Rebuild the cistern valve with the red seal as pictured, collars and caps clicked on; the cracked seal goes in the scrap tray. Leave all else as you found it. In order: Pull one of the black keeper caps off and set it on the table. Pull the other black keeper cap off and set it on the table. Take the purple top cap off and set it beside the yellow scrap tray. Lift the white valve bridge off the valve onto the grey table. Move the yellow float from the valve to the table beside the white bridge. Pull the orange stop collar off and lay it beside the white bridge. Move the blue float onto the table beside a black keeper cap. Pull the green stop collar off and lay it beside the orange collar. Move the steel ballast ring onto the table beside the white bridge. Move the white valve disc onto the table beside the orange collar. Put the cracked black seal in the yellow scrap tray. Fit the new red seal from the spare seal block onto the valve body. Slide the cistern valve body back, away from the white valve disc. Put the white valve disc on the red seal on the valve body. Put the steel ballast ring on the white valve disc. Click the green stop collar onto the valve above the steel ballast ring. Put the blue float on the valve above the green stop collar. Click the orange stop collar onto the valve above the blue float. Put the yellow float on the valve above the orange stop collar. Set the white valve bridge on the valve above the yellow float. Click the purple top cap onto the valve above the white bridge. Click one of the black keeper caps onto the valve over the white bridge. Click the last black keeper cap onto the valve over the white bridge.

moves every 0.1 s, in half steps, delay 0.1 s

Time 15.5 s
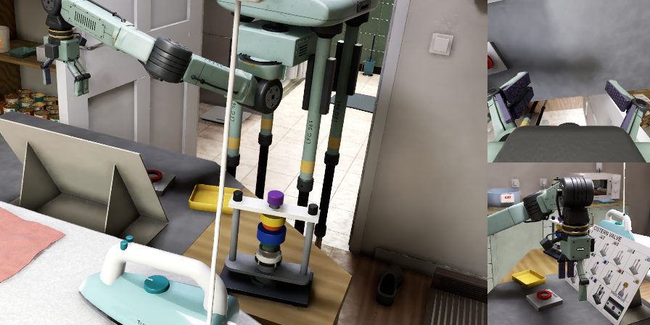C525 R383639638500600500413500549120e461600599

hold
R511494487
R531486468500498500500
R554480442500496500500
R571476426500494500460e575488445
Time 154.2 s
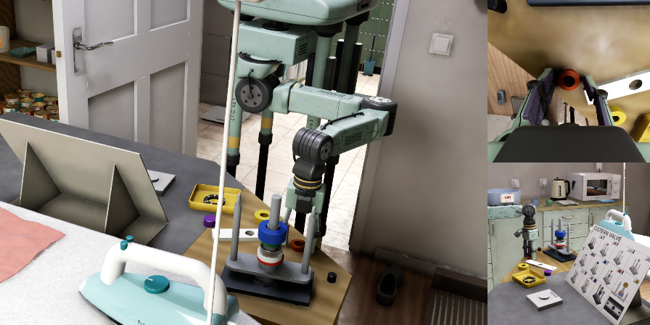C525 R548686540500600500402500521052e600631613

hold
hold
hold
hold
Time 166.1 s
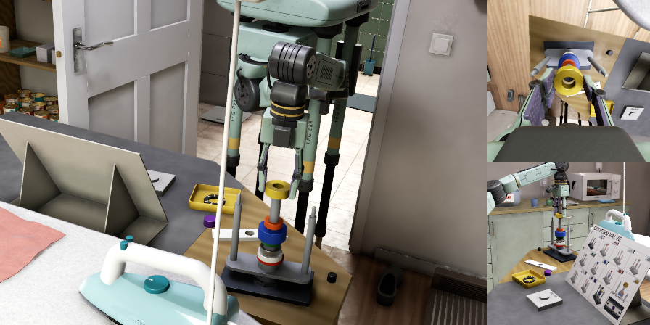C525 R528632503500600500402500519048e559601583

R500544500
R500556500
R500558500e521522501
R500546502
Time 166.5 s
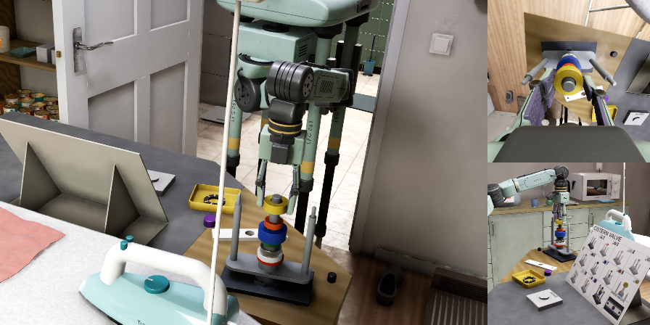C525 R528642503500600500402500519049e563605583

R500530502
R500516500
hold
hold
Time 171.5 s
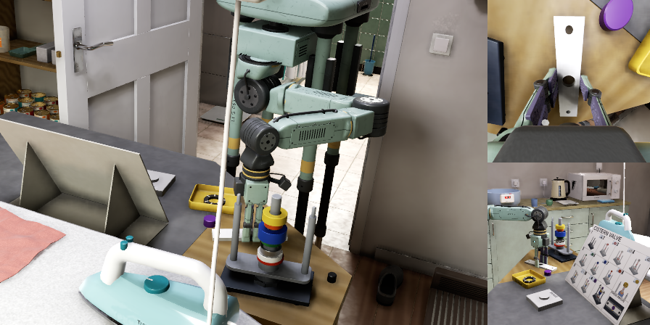C525 R519686548500600500486500599038e591627601

hold
R500500500500500500490
hold
hold
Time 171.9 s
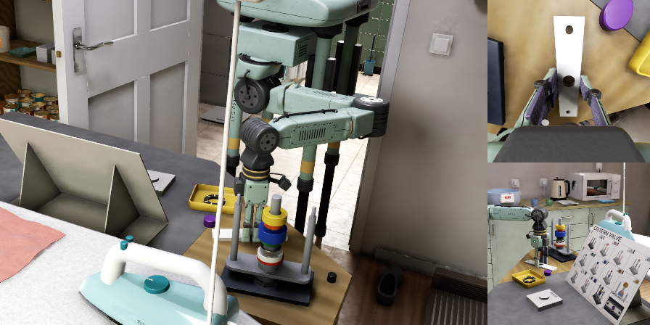C525 R519686548500600500486500599038e591627601

hold
hold
R502472500500504500500
R501442498500506500500e496468501
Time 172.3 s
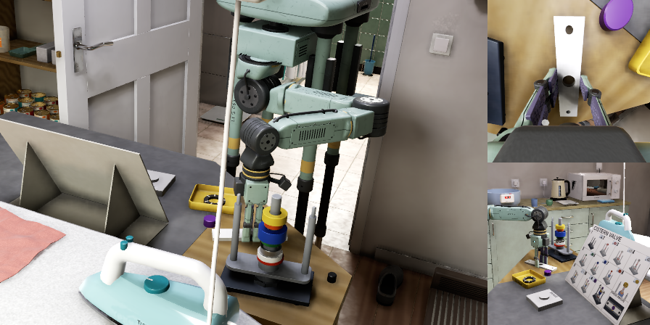C525 R519686548500600500486500599038e591627601

R503412493500508500500e492452500
R501396487500512500500e487448497
R503388479500514500500e482450492
R505392470500512500500e476452487
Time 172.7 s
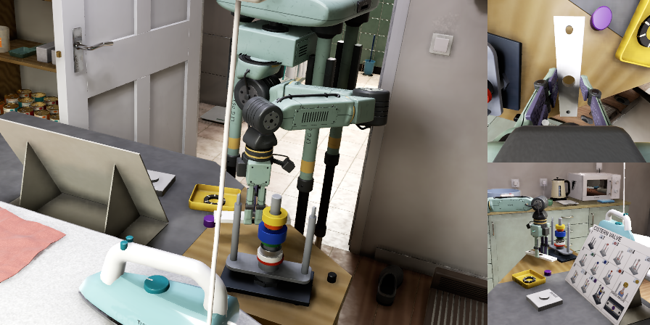C525 R519667546500600500493500600038e589617601

R509396459500512500500e471454482
R510400448500514500500e464456478
R512408438500514498500e459460473
R514416429500512498500e451462468
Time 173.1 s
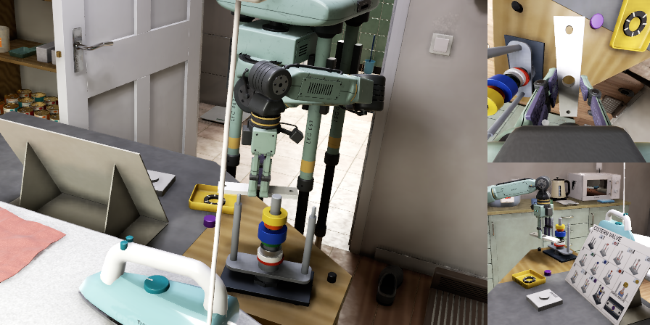C525 R521646537499600501503500600038e582608597

R516426420498512499500e444464464
R520434411498512500500e437472461
R520450403498512500500e428478456
R520466403498512499500e423484455
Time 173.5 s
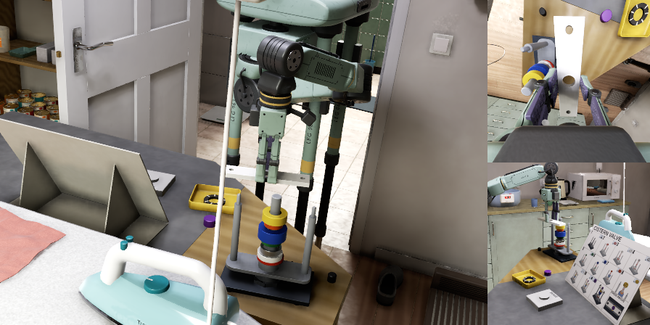C525 R525630520499600501512499599038e569602588

R517490416497510497500
R513508435498508499500
R508518465498504499500
R505514486498502499500
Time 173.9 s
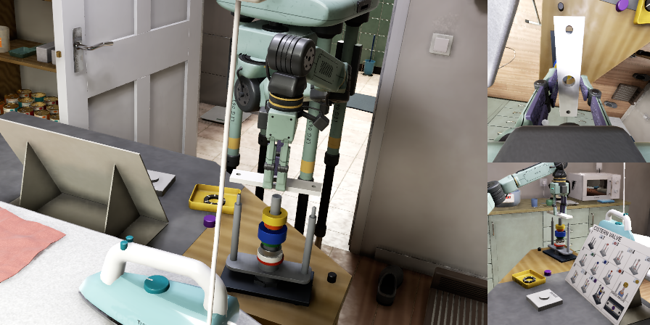C525 R527629504499600501518499598038e558602582

R501508498
hold
hold
hold
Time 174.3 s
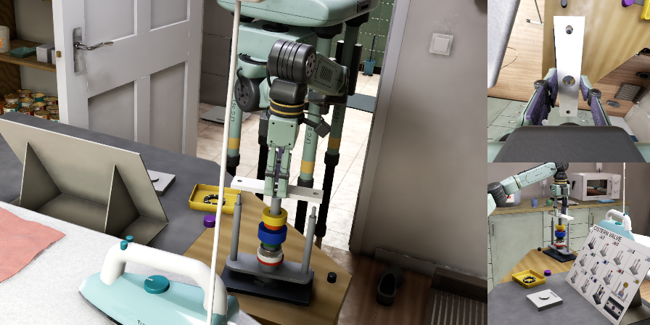C525 R528630504500600500519500598038e559602582

R500510500
R500522500
R502536500
R502542500
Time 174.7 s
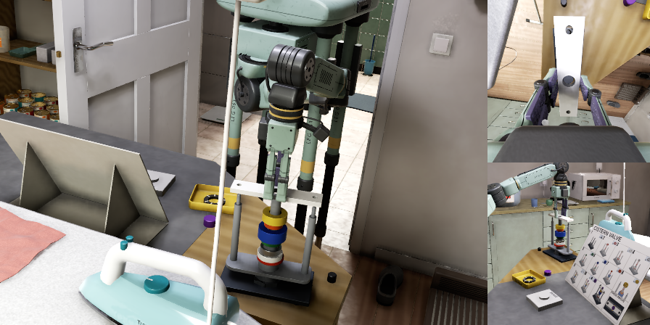C525 R528634504500600500519500598038e560605582

R500540500e517516502
R498532500e513510503
R500516500
hold
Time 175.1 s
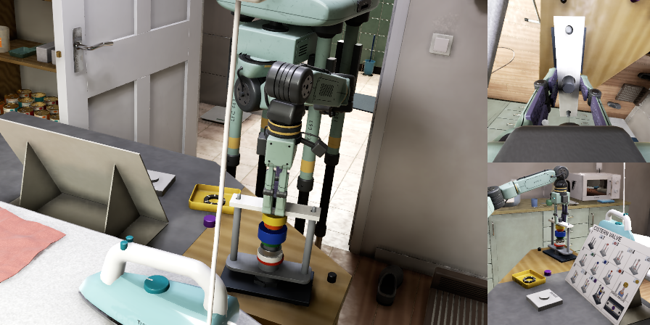C525 R528640503500600500519500598038e563607582

hold
R500504500500498500511
hold
hold
hold
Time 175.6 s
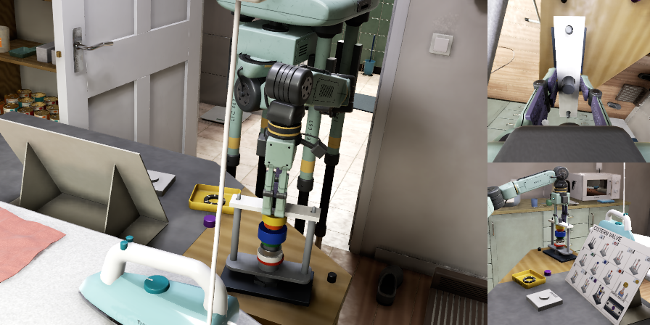C525 R528641503500600500518500598045e563608582

hold
hold
R500484500
R500460502500496500500
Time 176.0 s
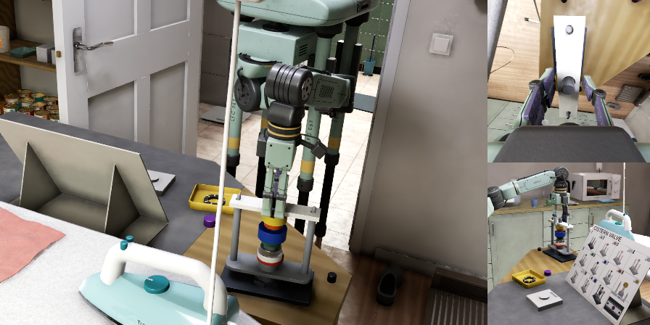C525 R528640503500600500518500598049e563607582

R496440507500490500500
R490432517500482500500
R479444532500480500500e497466513
R470468548500478500500
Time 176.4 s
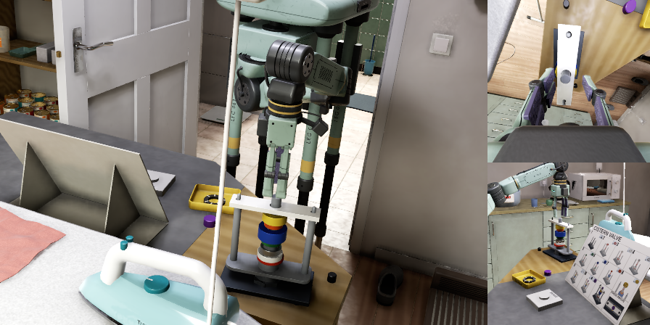C525 R526628507500600500508500600049e560601583

R460500565500476500500
R454528575502472500500
R451548579502470500500e547512526
R453560577502468501500e543514525
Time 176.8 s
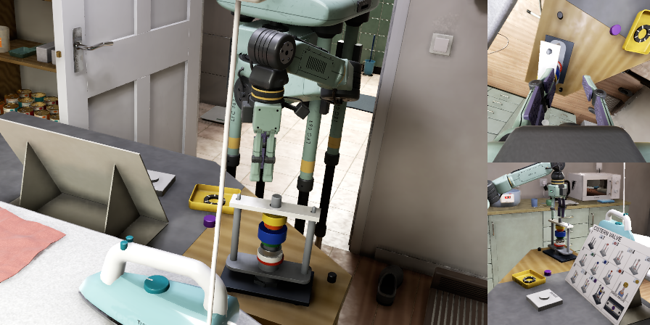C525 R517631521501600499488501599049e569601588

R454568575500468502500e538518520
R456574572502468501500e532522515
R456578572502468501500e528522512
R457578570502468501500e521520509
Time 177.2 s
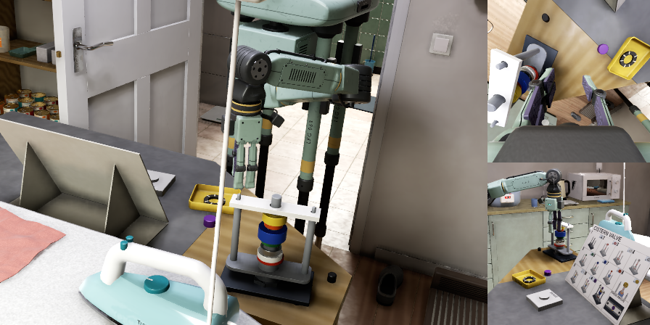C525 R507646536501600499466501594049e576605592

R460578565500468502500e516520506
R460580563500468502500e513518503
R461584563500468502500e508520498
R464584558502470501500e503518495
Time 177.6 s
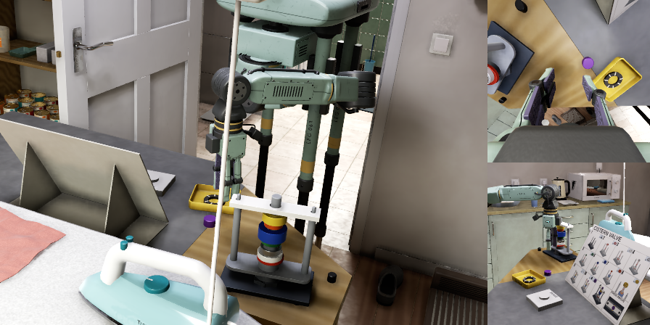C525 R499662550500600499446501584049e578608593

R467580553502472501500
R476568539500476500500
R485548524500484500500
R494528510
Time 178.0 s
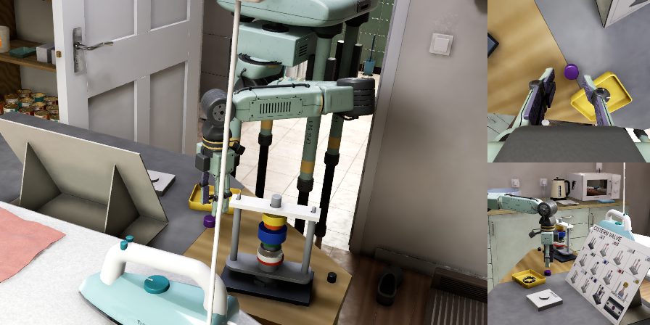C525 R494676558501600500432501574049e578612591

R499512502500498502500
R500504500
hold
hold
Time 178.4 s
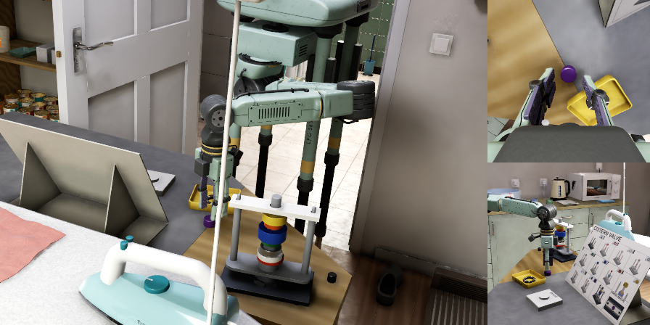C525 R494678558500600500432500573049e578613591

R502524500
R502546500
R502544500
R500522500e498500499
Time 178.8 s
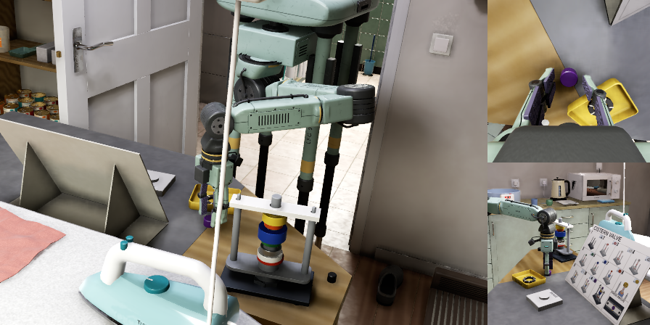C525 R494685558500600500432500573049e579617590

Re498494500
R500500500
hold
R500500500500500500472
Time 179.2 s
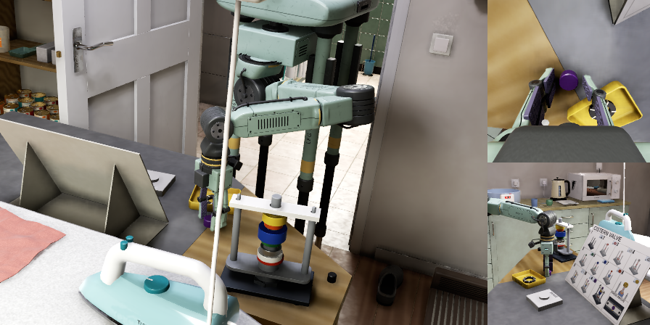C525 R494685558500600500432500573049e579616590

hold
R500500500
hold
hold
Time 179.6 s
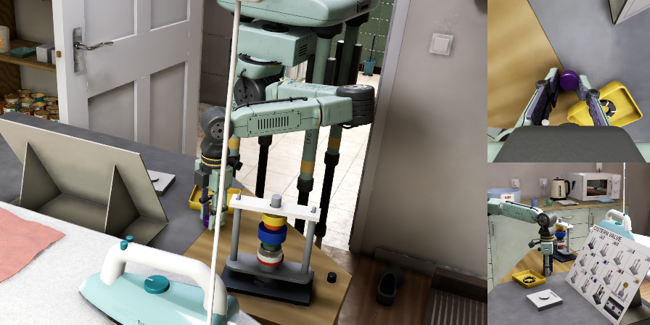C525 R494685558500600500432500573031e579616590

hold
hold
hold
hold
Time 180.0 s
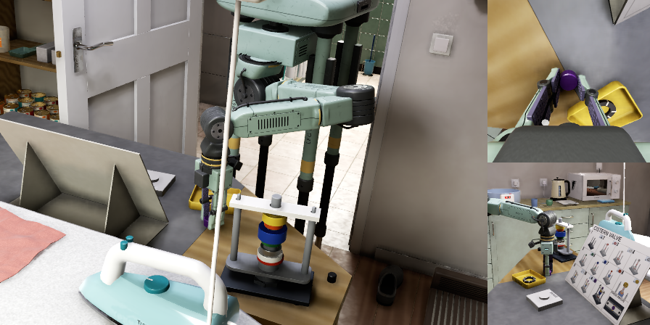C525 R494685558500600500432500573030e579616590

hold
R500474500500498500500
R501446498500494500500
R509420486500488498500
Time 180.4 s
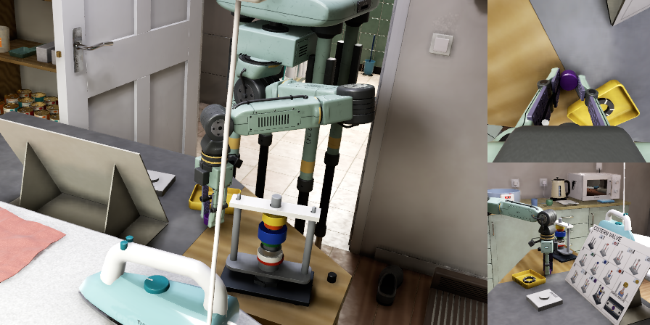C525 R494680558500600500431500572030e579614591

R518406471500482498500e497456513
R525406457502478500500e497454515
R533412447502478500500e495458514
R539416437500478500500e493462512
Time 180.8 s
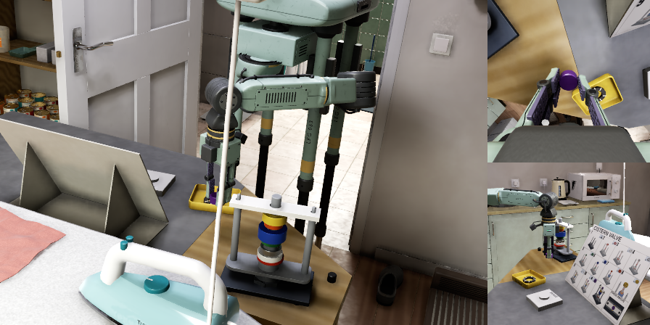C525 R499661550500600500421500561031e578605594

R540422435500478500500
R543428430500478500500
R544432426500476500500
R547436423498478499500e475476491
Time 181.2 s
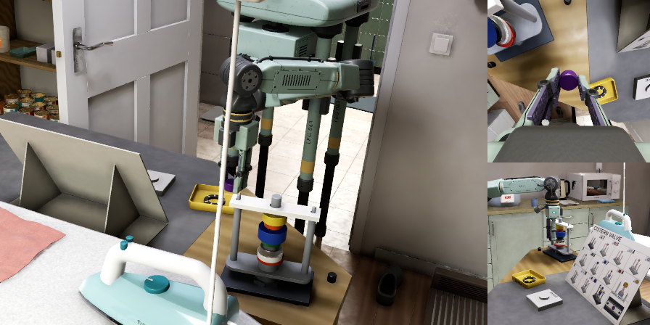C525 R508646536499600501412499548031e575600594

R547440423498478499500e471474490
R548442419498478499500e466478486
R550448416498476499500e458484477
R552456416500478498500e452490472
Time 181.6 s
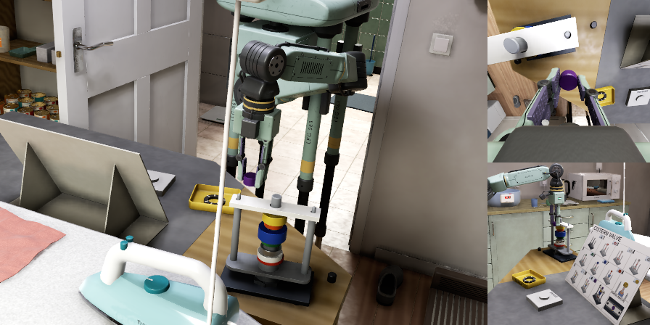C525 R518634519500600501406499533030e568596591

R550462418498478499500e447494469
R544478428498482499500e452500470
R534496443498486499500
R519508467498492499500
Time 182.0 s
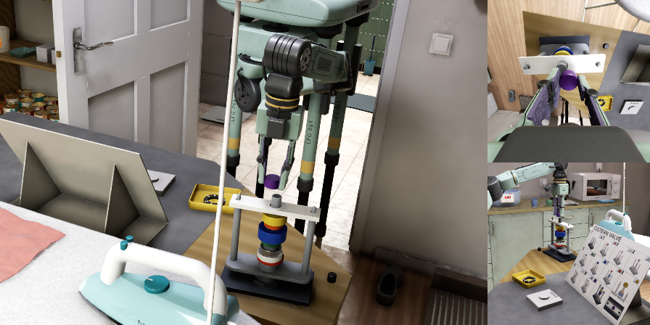C525 R527628505499600501402499521030e558596584

R507512486
R501508498
hold
hold
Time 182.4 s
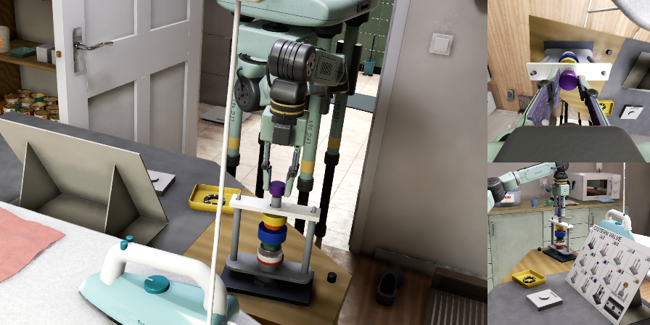C525 R528630503500600500402500519030e558597584

hold
R499510502
R499518502
R500524502502498500500
R500524500
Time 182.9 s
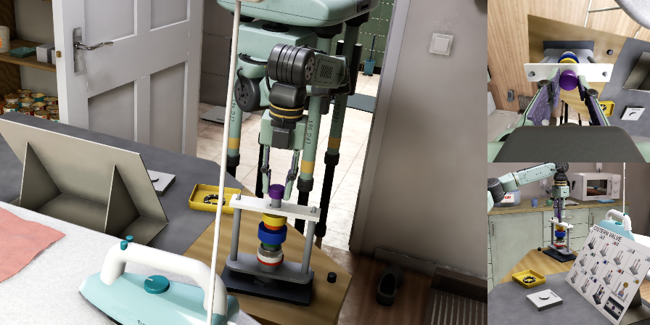C525 R528633504500600500402500519030e559598584

R500526500
R500526500
R500528500
R498536500
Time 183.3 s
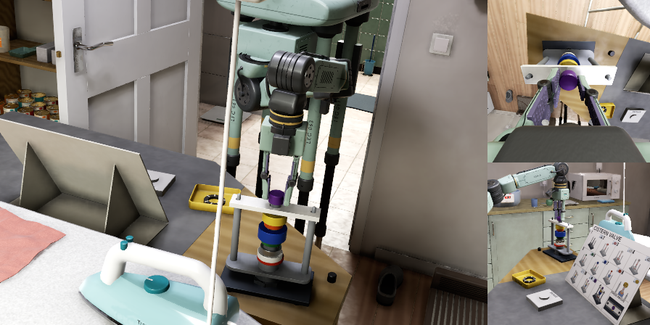C525 R528635503500600499402500518030e561600584

R498538500
hold
hold
R500518500e498500499
R500500500e492492502
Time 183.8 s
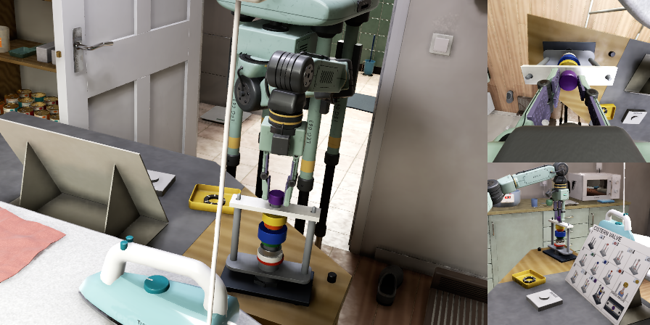C525 R528635504500600498402501518030e561599584

R498496500
hold
hold
R498496500500502502514
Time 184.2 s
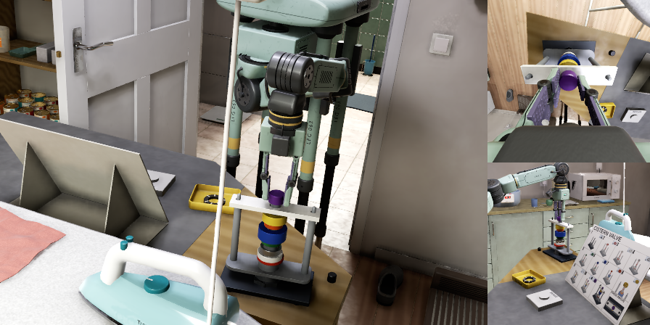C525 R528635503501600500402501518030e560599584

hold
R499496502500500500500
R500500500
R502496500
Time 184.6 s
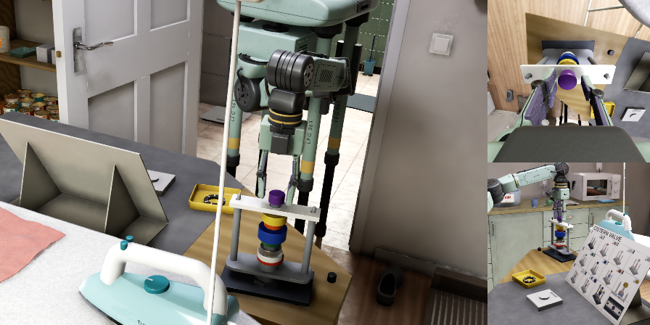C525 R528635504500600500402500519044e560599584

R506474501500494500500
R515448503500488500500
R541440509500482500500
R567450513500478500490
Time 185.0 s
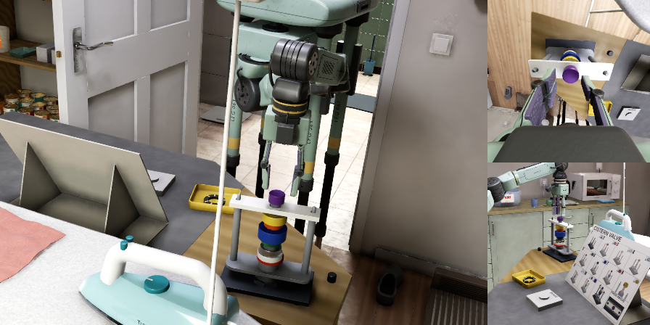C525 R531626504500600500401500511044e558595585

R594480517500474500500e538488528
R605512518500472500500e555498534
R605548518500472500500e568514537
R592570517500472500500
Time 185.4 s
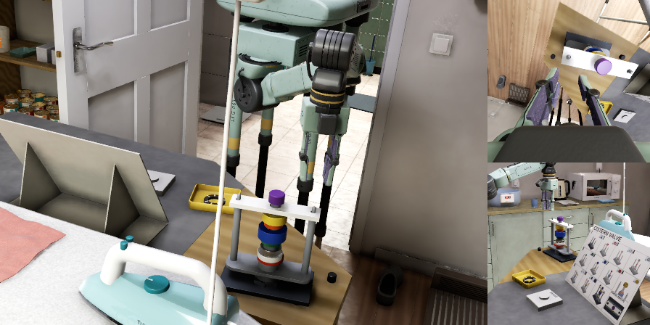C525 R552627508500600500400500492034e569595592

R571590514502472500500
R554604510502472500500
R532616505500476500500e547548518
R513618503500482500500e536544514
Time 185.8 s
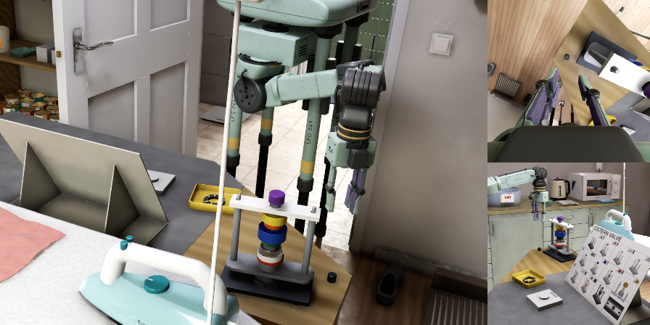C525 R563648510500600501404500473034e580604597

R502620501500490500500e529546508
R500618500e524550505
R500604500e519548502
R500584500e513538501
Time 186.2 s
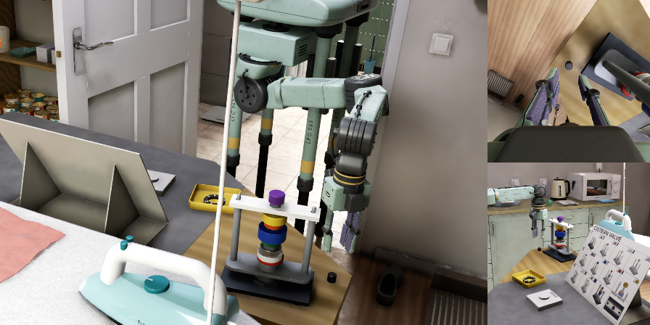C525 R564672510500600501405500469034e585614597

R500548500e506520501
R500524500e505514503
Re502506501
hold
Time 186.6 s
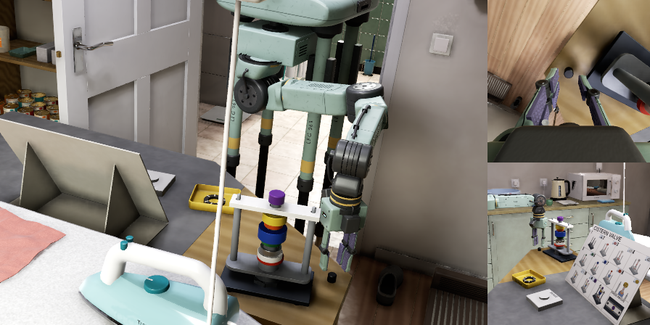C525 R564679510500600501405500469034e586618597

hold
hold
R501524498
R503546495
R503544495
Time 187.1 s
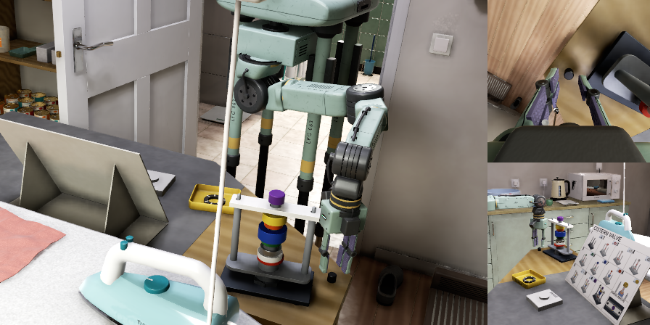C525 R564683510500600501405500469034e587620597

R499522496
R500504500498500499500
hold
hold
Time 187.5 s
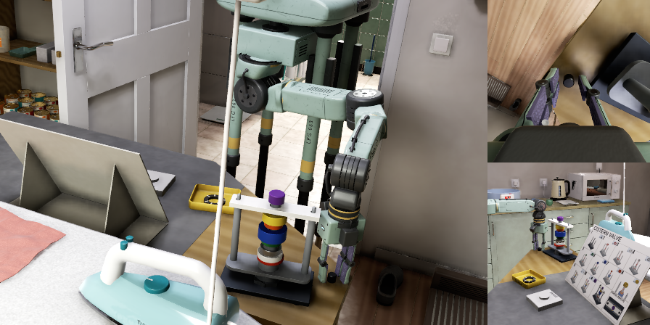C525 R564686509501600500405500469034e587621597

R500500500500500500474
hold
hold
hold
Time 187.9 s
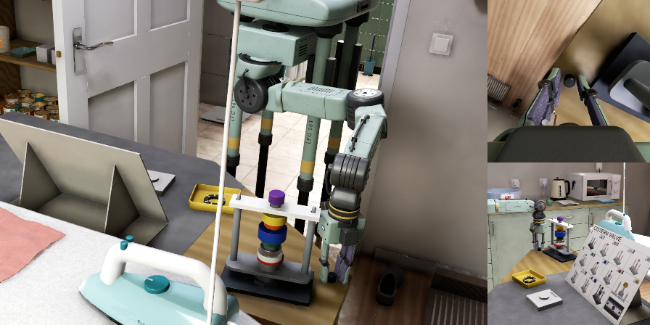C525 R564686509501600500405500469021e587621597

hold
hold
hold
hold
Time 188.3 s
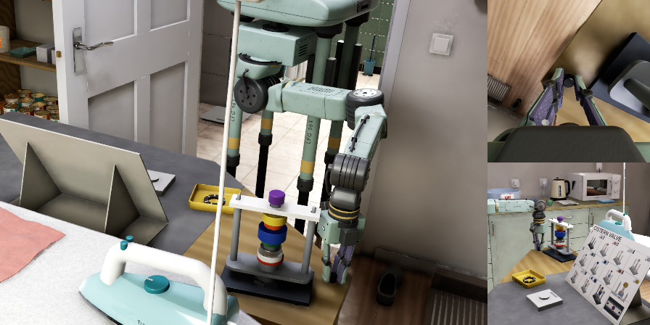C525 R564686509501600500405500469017e587621597

hold
hold
R505474503500504500500
R509444504500508500500e500470508
